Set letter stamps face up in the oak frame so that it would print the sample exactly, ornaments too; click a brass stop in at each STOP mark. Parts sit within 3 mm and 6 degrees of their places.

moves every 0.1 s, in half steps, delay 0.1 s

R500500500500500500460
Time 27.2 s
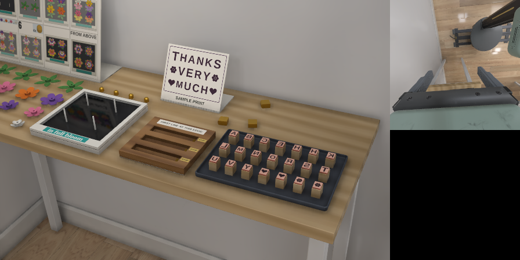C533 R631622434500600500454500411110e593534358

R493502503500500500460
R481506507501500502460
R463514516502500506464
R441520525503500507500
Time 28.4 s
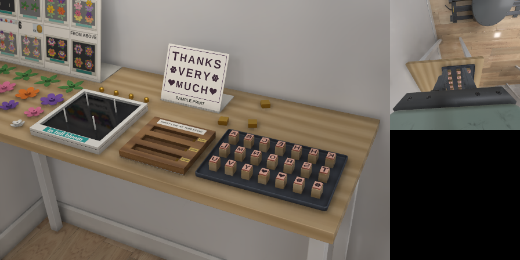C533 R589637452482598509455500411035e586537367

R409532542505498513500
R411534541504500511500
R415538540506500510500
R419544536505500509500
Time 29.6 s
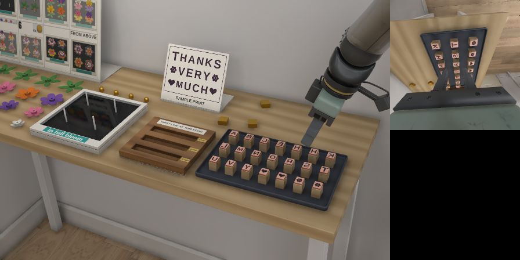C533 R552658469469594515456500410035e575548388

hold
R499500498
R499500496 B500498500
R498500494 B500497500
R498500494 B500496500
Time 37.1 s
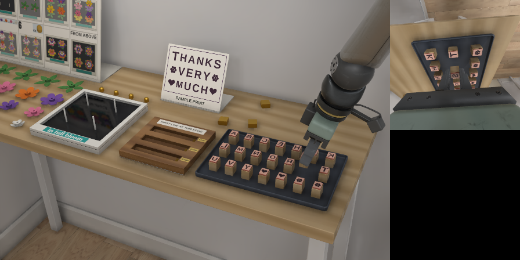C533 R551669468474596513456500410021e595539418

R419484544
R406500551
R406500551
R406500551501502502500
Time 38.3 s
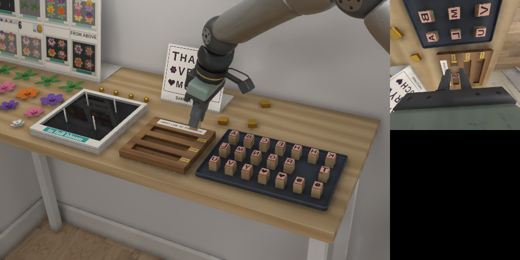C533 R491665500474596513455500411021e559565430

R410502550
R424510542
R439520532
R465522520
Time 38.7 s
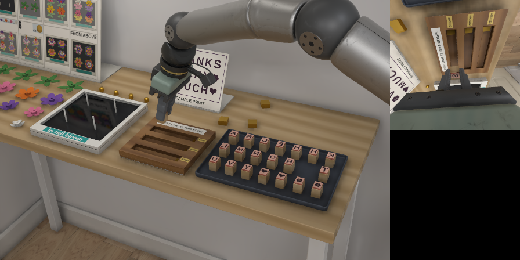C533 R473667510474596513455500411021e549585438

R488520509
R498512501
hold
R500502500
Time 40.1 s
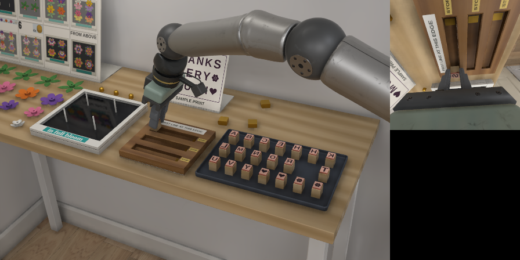C533 R470673512474596513454500411021e546595441

R498510501
R498504501
R497502503
hold
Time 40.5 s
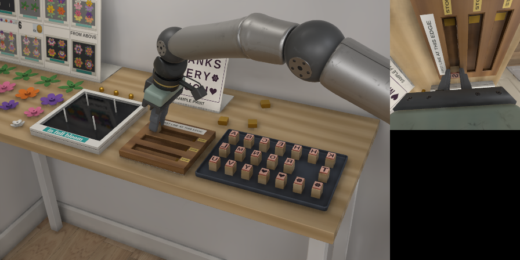C533 R470675512474596513454500411021e545597442

hold
R498500501503500501514
hold
hold
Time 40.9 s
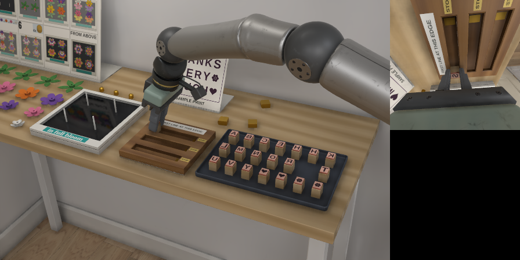C533 R469675512474596513454500411026e545597442

hold
R500500500
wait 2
R500488500
R504474499
R521458492
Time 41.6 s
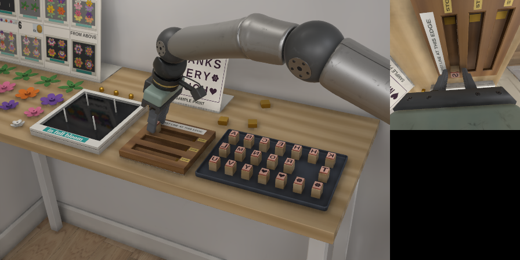C533 R469674513474596514454500411035e546596442

R539454485
R565466475
R586488467e538406464
R594498461e543414466
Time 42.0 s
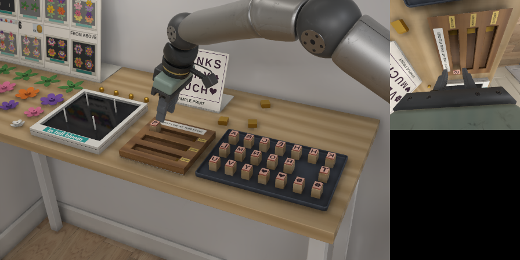C533 R475666510474595514454500411035e550581437

R596500461499498498500e547424473
R597500462e550432479
R595500463e552440480
R595500463e555446481
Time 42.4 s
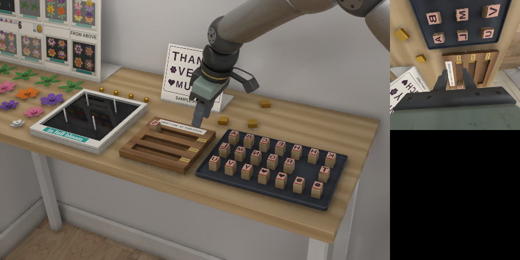C533 R499666501474596514455501411035e561563430

R595500463e556450483
R595500463e556452485
R595500463e556458485
R595500463e557462482
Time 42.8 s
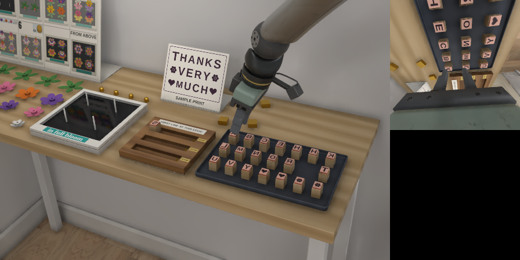C533 R521666493474596514455501411035e574551427

R597500462e557466482
R595500463498498501500e557468482
R595500463e557472482
R595500463e557474480
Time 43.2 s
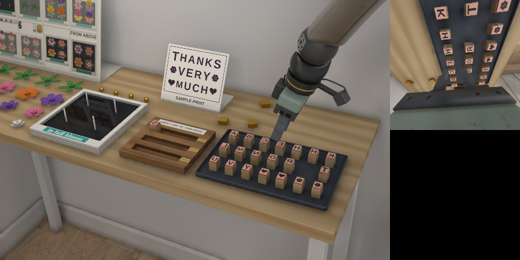C533 R540666485474596514455500411035e587543423

R591500465499500498500e554476479
R580508469
R563514475
R537518486
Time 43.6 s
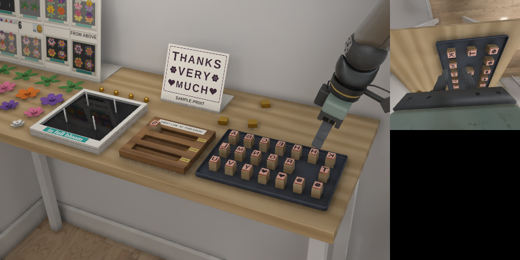C533 R562666477474596513456500410035e599538419

R515516494
R504512499
R502506499
hold
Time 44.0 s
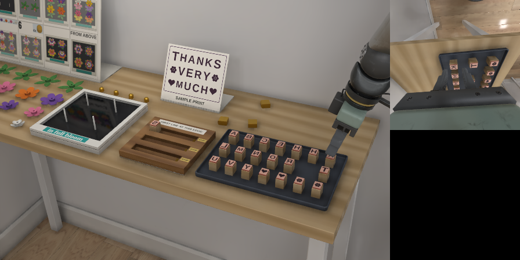C533 R567669475474596513456500410035e601538420

hold
hold
R500508500
R500518500
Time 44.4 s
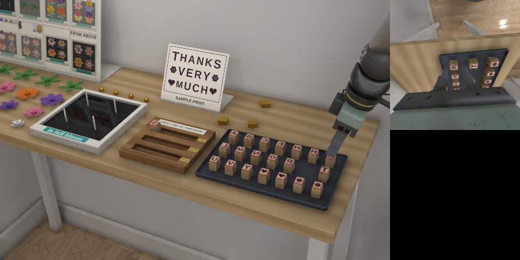C533 R567670475474596513456500410035e601538420

R501526502
R501528502
R503524501
R502514499
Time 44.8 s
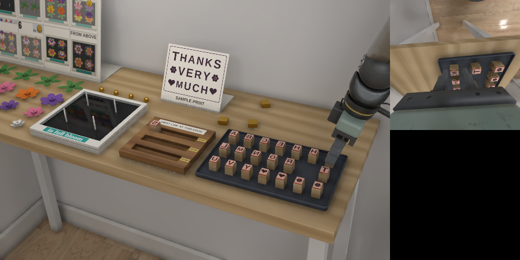C533 R568675475474596513456500410035e601540426

R500506500
hold
hold
R500500500500500500465
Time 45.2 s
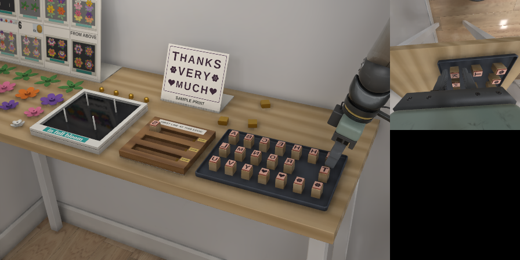C533 R568677475474596513456500410035e601541428

hold
hold
hold
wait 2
R500488500
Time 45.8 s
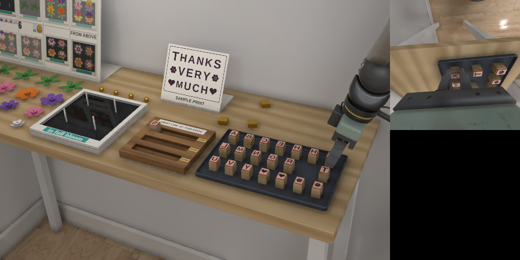C533 R568677475474596513456500410021e601541428

R498472501
R491452504
R478442509
R447458518
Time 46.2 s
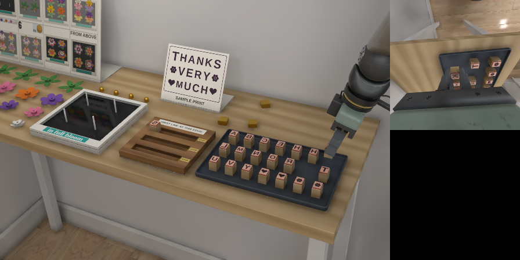C533 R566669476474596513456500410021e601539422

R418482532
R403498538
R402500536
R404500535
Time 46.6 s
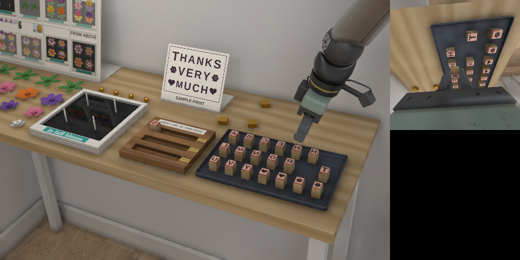C533 R548665482474596512456500410021e593541421

R407500536
R405500537
R402500536
R404500535e438542511
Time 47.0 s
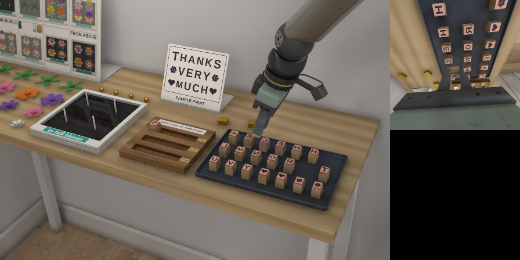C533 R527665490474596512456500410021e580548425

R407500536503502501500
R404500535
R405500537
R405500537
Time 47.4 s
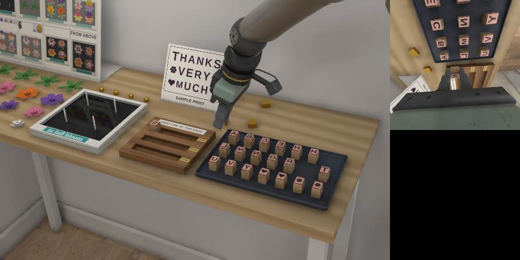C533 R505665498475596513455500411021e566558428

R405500537
R405500537
R409504535501502502500
R425516527
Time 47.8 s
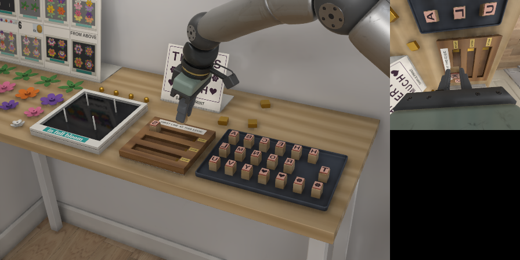C533 R484665506475596513455500411021e554573433

R447528518
R472528511
R491520505
R501510502500500500500
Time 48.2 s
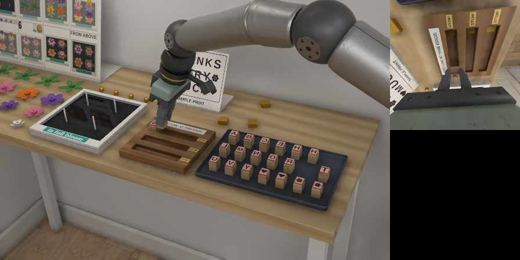C533 R474671510474596514454500411021e548587438

R500506500
R500502500
hold
hold
hold
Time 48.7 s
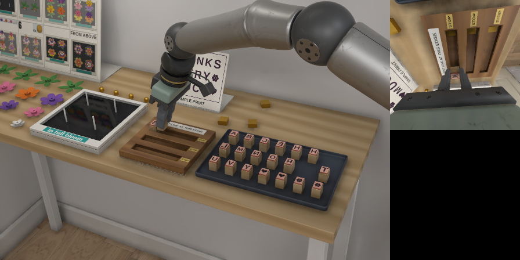C533 R474672510474596514454500411021e548588438

R500506500
R500510500
R499514503
R500514500
R500510500
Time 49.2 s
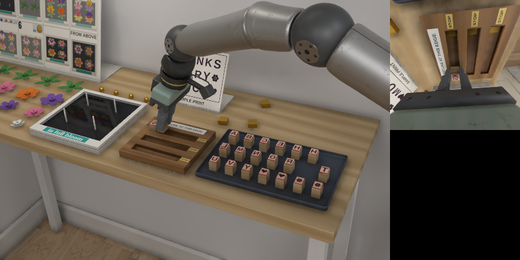C533 R474673510475596514454501411021e547589439

R498508501
R496504501
R496502501
hold
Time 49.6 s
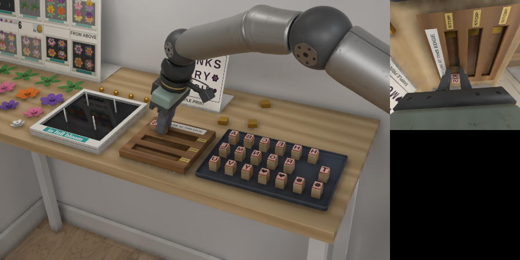C533 R474675510474596514454500411021e547590439

hold
R500500500498500501514
hold
hold
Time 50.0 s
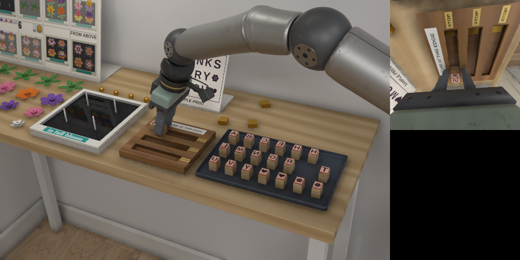C533 R474675510474596513454500411035e547590440

hold
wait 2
R500488500
R504474499
R520458490
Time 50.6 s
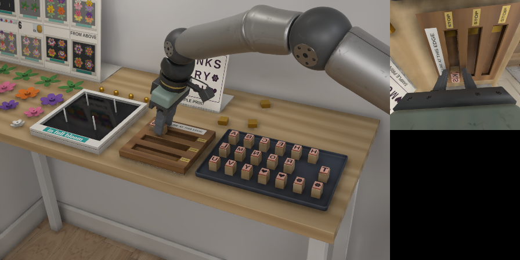C533 R474675510474596513454500411035e547590440

R541452478
R565466462e532412460
R584490450500498500500e539410457
R590500446
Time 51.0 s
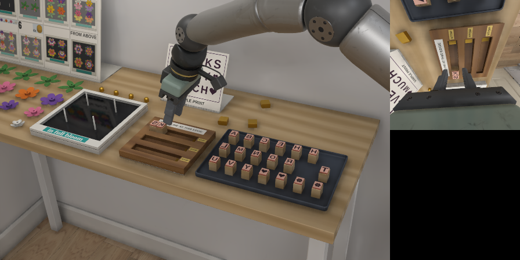C533 R482666505474596513454500411035e552576434

R591500447
R590500446
R590500446499498498500
R591500447
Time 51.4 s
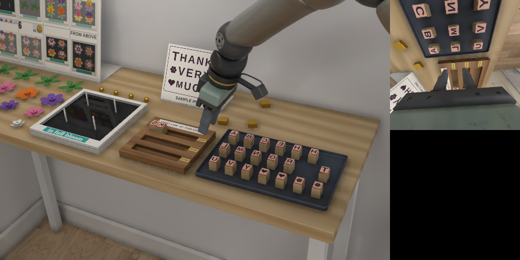C533 R503666493473595513455500411035e564558427

R589502448
R577506455
R561512464
R539518479
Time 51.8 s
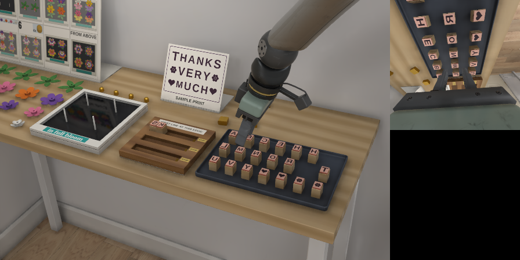C533 R522666482474596513456500410035e576548422

R518518491
R504514499500498500500
R500506500
hold
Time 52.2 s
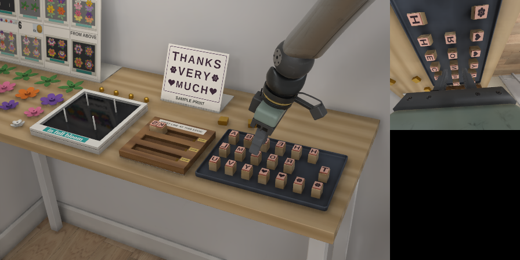C533 R527670479474596513456500410035e579547422

hold
R500508500
R500516500
R501524502
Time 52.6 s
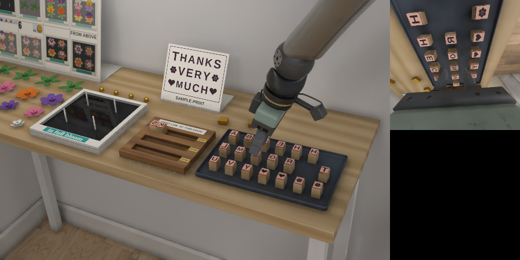C533 R527670479474596513456500410035e578547423

R503528501
R502524499
R500514500
R500506500
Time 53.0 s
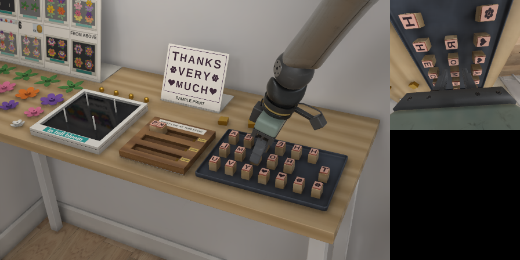C533 R528676479474596513456500410035e577550427

hold
hold
R500500500500500500465
hold
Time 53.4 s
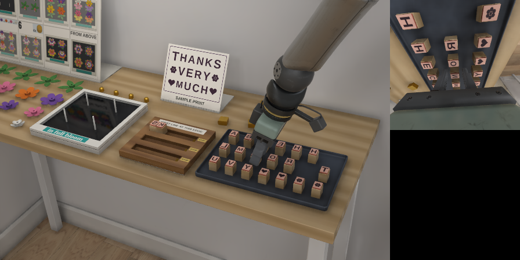C533 R528677479474596513456500410035e577550427

hold
hold
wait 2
R500486500
R498472501
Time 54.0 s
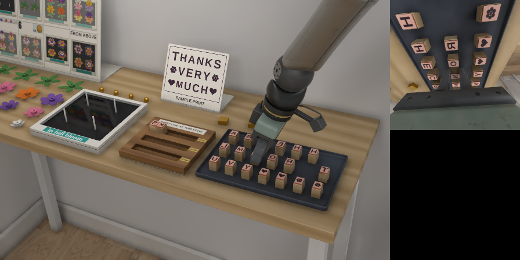C533 R528677479474596513456500410021e577550427

R490452506
R474440516
R446456532
R419484546500502500500e445536508
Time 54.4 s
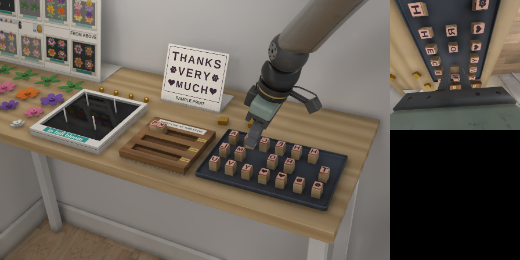C533 R523666482473596513456500410021e578547422

R410500554
R409500553
R410500554500502500500
R407502553
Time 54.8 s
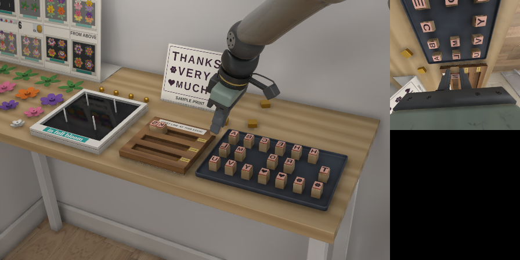C533 R503665494474596513455500410021e566557426

R409500553
R413502551
R429516543501502502500
R448530531
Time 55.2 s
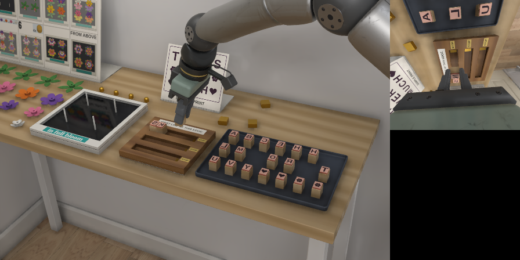C533 R484666505475596512455500411021e554573433

R470530518
R490522506
R500512500
R502506499
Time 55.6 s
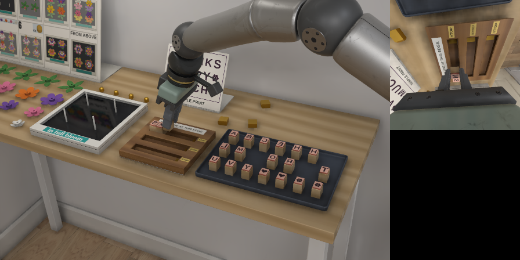C533 R478671508474596513454500411021e549583437

hold
hold
R500504500
R498510501
R498514501
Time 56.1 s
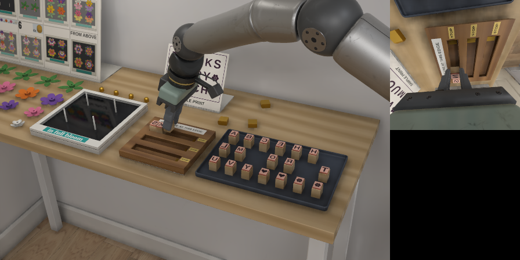C533 R478672508474596513454500411021e549583437

R500514500
R500510500
R498508501
R498504501
